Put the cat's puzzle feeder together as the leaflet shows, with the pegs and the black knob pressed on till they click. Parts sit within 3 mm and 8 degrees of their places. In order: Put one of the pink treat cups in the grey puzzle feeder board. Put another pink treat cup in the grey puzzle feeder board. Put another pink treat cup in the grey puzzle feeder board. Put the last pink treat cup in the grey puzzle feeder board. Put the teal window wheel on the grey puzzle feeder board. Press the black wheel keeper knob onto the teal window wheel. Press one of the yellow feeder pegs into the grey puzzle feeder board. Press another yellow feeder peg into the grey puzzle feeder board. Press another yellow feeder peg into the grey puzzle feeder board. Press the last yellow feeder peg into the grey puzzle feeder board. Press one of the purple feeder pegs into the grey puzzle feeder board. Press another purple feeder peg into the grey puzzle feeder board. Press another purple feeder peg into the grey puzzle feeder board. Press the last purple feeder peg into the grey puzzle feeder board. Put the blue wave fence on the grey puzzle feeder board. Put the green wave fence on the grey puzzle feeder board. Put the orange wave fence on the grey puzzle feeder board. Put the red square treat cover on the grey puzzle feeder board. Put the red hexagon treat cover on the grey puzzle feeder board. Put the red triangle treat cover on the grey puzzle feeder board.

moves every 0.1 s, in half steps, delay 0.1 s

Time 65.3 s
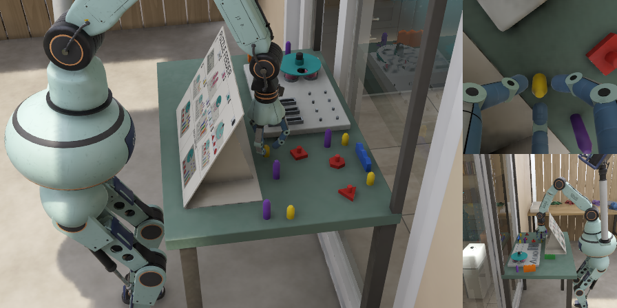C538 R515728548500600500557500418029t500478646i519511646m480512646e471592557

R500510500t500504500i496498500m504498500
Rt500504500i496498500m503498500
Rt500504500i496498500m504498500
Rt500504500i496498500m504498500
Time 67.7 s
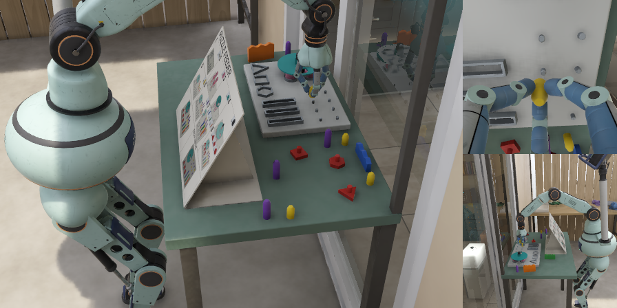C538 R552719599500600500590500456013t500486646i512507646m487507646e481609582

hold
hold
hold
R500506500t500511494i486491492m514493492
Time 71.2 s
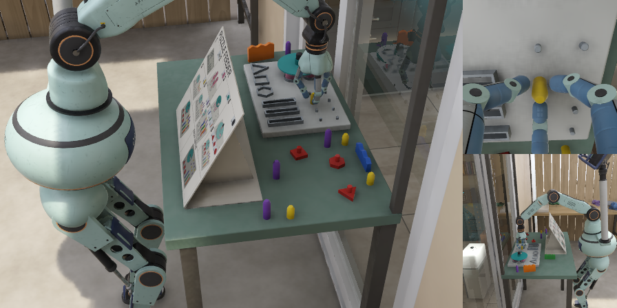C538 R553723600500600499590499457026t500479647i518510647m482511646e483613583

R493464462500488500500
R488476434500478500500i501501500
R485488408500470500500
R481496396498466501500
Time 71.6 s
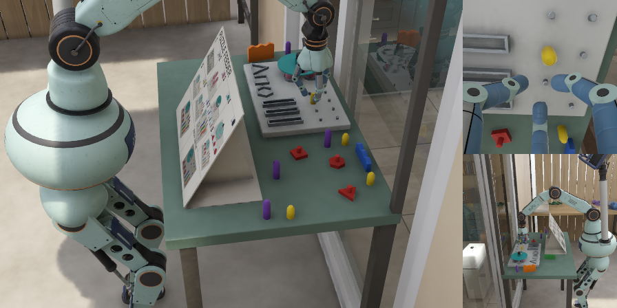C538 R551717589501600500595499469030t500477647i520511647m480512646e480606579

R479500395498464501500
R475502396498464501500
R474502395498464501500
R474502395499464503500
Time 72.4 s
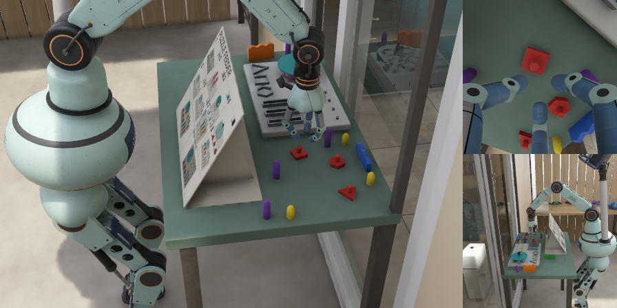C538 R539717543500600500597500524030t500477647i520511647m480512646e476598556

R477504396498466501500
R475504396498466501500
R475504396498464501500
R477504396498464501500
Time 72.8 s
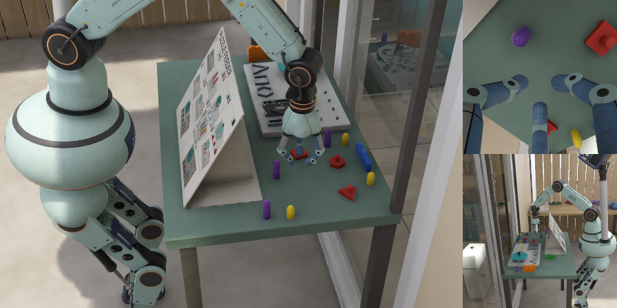C538 R534718520500600500587500549030t500477647i520511647m480512646e474598545

R475502396498464501500
R477502402498466501500
R479504414500470500500
R484510436500478500500
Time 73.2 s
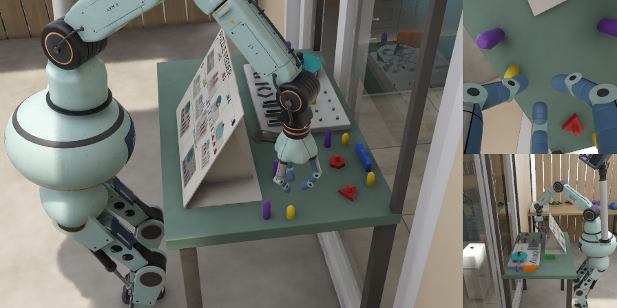C538 R528719498499600500571500570030t500477647i520511647m480512646e472601533

R491516461498486501500
R495516480
R499508492497498499500
R499502498
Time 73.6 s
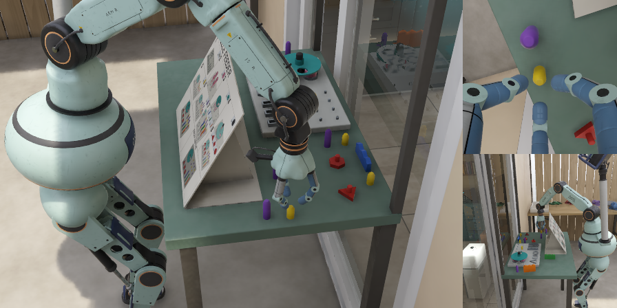C538 R526721490499600500565500576030t500477647i520511647m480512646e471604528

R500500500500500500500
hold
hold
R499516503
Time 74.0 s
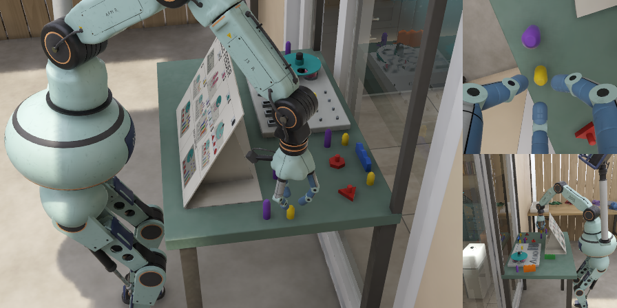C538 R526721490500600500565500576030t500477647i520511647m480512646e471604527

R499530503
R501532502
R502528499t500505500i495497500m504498500
R500522500
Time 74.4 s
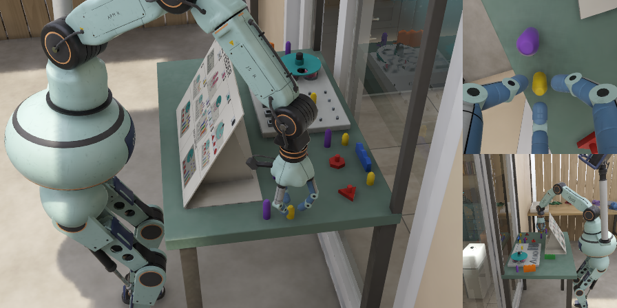C538 R526727490500600500565500576030t500477647i520511647m480512646e473607527

R500516500t500505500i495497500m504497500
R500508500t500505500i495497500m504497500
R500504500t500505500i495497500m504497500
Rt500505500i495497500m504498500
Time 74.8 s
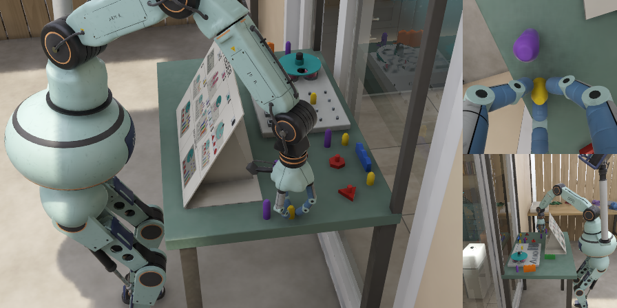C538 R526730490500600500565500576017t500484647i514508647m485508647e474609526

Rt500502499i497498498m502499499
Rt500505497i492496495m507496496
Rt500509495i488493492m511494493
R501498502t500510495i487492492m512493493
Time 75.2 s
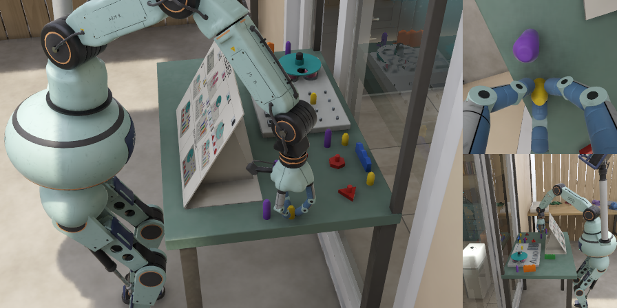C538 R526730490500600500565500576014t500485647i512507647m486508646e474609526

R503480508500498500500t500508496i489494494m510495495
R505462520500496500500t500506497i492495496m508496496
R512452547500490500500
R518450572500484500500
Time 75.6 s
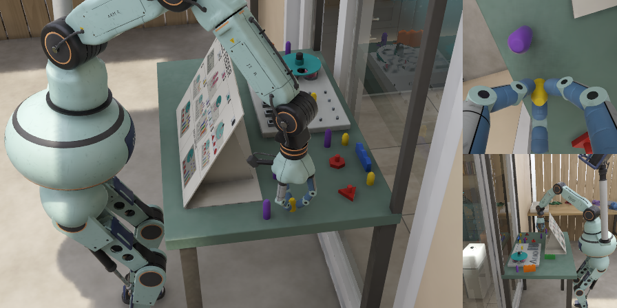C538 R527725493500600500563500578013t500486646i512507647m486508646e473606528

R523454587500480500500
R526464595500478500500
R527474598501476502500
R527482598501478502500
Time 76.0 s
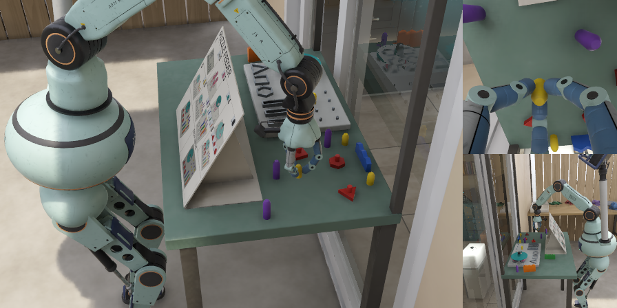C538 R533716513500600499550501587013t500486646i512507647m486508646e472598539

R526490601502478499500
R527492603502476499500
R527494603500476500500
R527496603500478500500
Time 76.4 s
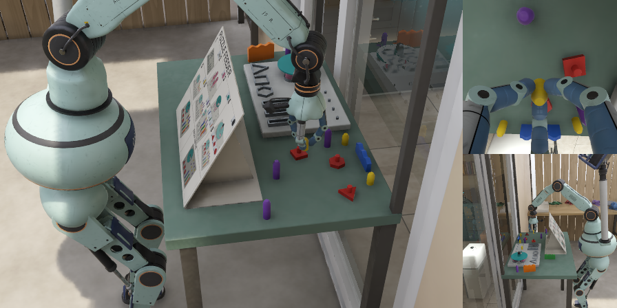C538 R539713535500600499533501594013t500486646i512507647m486508646e474596550

R527498603502478499500
R527498603503476501500
R527500603500476500500
R528504600500478500500
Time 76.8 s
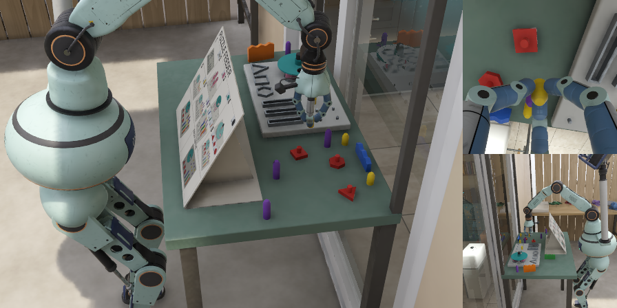C538 R545713558499600499516501599013t500486646i512507647m486508646e476598561

R526510601502476499500
R525514599502478499500t500507497i491494495m509495496
R523520585502482499500
R520524569502484499500
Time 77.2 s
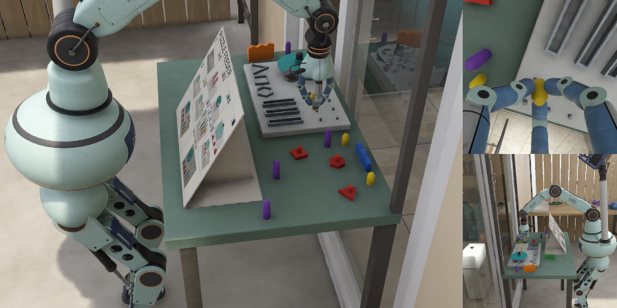C538 R551715580500600499499501600013t500486646i512507647m486508646e480604572

R512524547500488500500
R507522525500494500500
R503514509
R501506502
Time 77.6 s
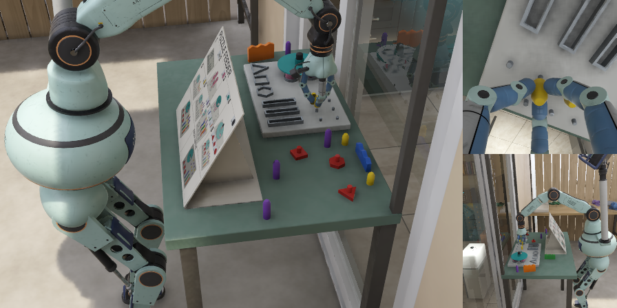C538 R554720589499600499492501600013t500486646i512507647m486507646e483610577

hold
hold
R500504500t500509496i489494494m510494494
R498510501499498498500t500515492i482489488m518490489
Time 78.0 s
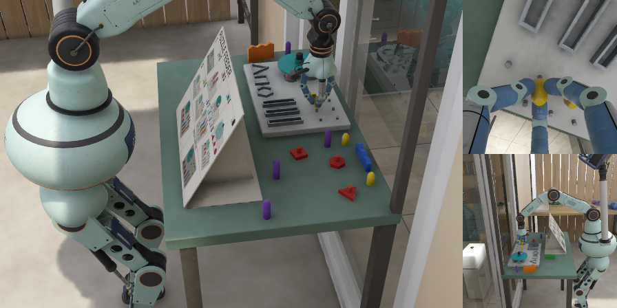C538 R554721589500600499492501600013t500486646i512507647m486507646e483611577

R498516501t500519490i477486484m523487485
R500516500m523487485
R500516500t500518490
R500518500t500520488i475486482m524486483
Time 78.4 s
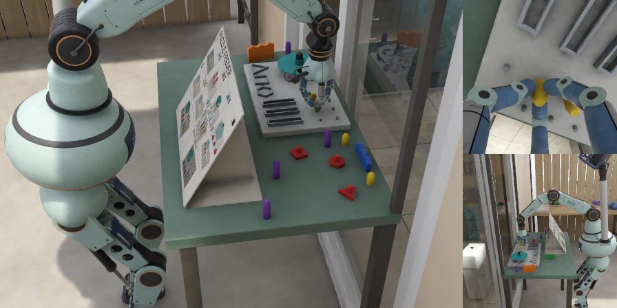C538 R554724589500600499491501600012t500486646i512506646m487507646e483612578

R500522500t500522486i473484479m526485480
R500524500t500524485i470483476m529483477
R500520500t500525484i469482475m530482476
Ri469482474
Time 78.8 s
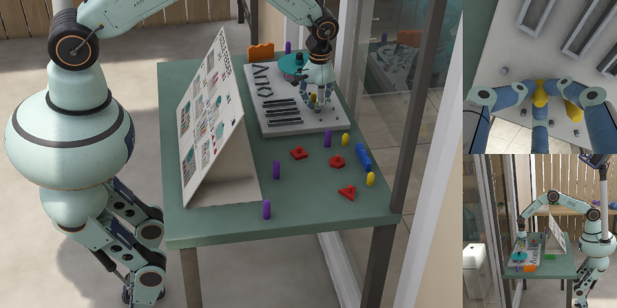C538 R554725589501600499491501600011t500487645i511506646m487507645e484613578

R500506500
R500498500
R500498500
R500498500t500523486i471484477m528484478
Rt500518490i477487484m522487485
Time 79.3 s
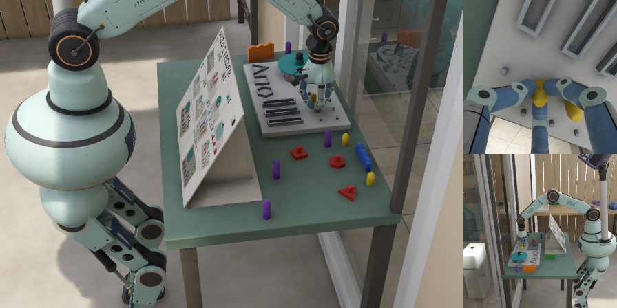C538 R554725589500600499491501600011t500487645i511506646m487507645e484613578

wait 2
Rm523487485
Rt500509495i488493493m512493493
Rt500500499i499500500m501500500
Rt500498500i502501500m498501500
Rt500496500i503502500m497502500
Rt500495500i505503500m496503500
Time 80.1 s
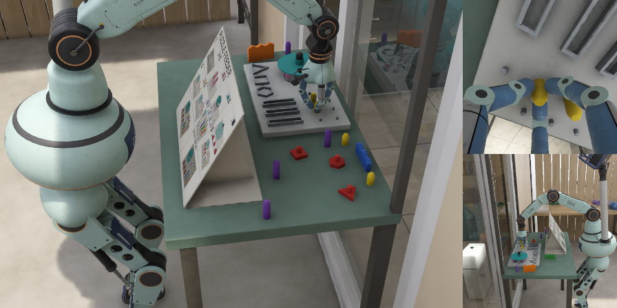C538 R554725589500600499491501600016t500484646i513507647m485509646e484613578

Rt500495500i505503500m496503500
Rm498501500
hold
hold
hold
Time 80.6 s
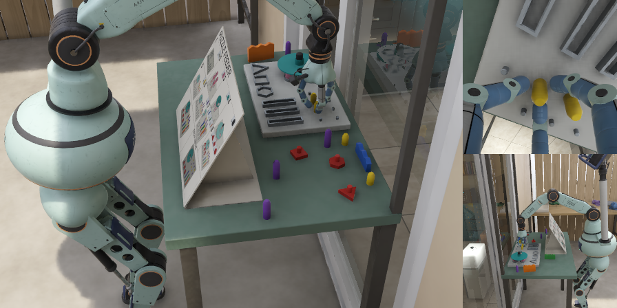C538 R554725589500600499491501600027t500479646i519510646m481511646e484613578

R500480500
R501460496
R509458476
R519464451501498497500
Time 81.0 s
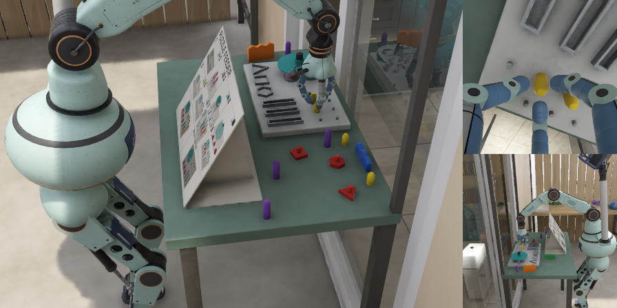C538 R554719588500600499491501600027t500479646i519511646m481511646e483610577

R527474425501498496500
R532484407501498496500
R535490399501496496500
R535494399500496494500
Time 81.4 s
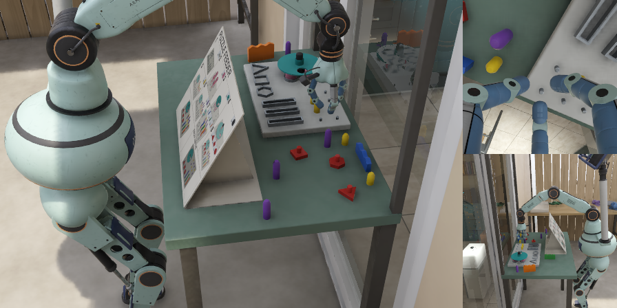C538 R560714570503600500489501599027t500479646i519511646m481511646e483608569

R535496399500496494500
R537498399500496494500
R537504399500496494500
R535508399500498494500
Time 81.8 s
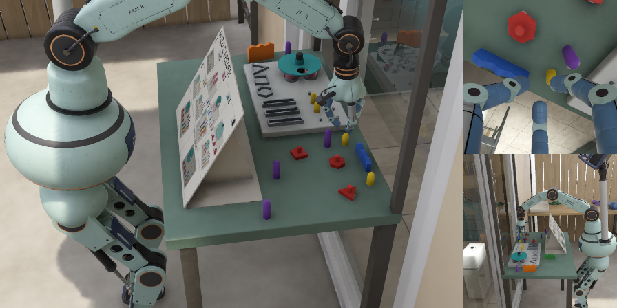C538 R568714548508600501486501599027t500479646i519511646m481511646e485613558

R533512400500498494500
R535516404500496494500
R530520414500496494500
R525522430
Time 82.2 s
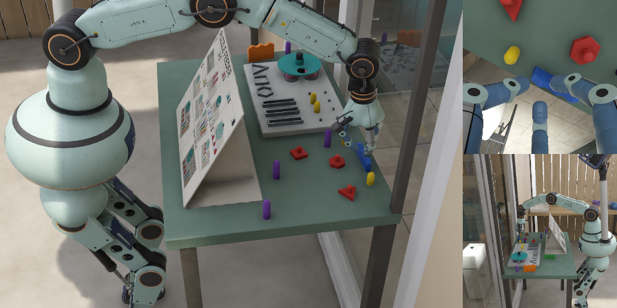C538 R575716526511599501483500599027t500479646i519511646m481511646e488625546

R518524454499498496500
R509526476
R503516490
hold
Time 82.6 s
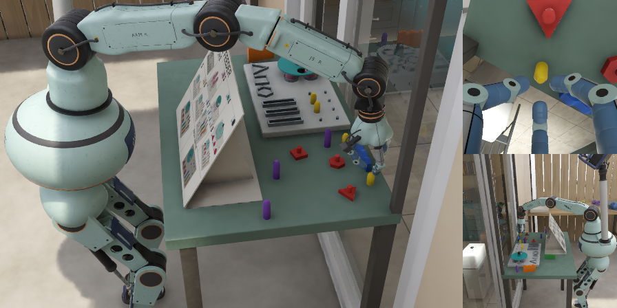C538 R578721517513599501482501598027t500479646i519511646m481511646e490636540

hold
hold
R501516502
R503530501
